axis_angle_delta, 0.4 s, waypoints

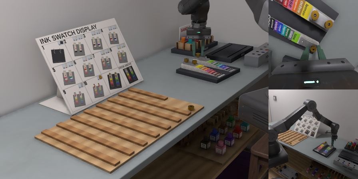R 711 -134 66, 0 0 -100, 63 78 0, 27. Base. Camera -626 911 566, 82 -43 -37, -48 -88 -4

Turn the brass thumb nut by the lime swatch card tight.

position: 0.0 0.0 0.0; rotation: 0.00 0.01 1.00 21.4
base: 0.0 -0.1 0.0
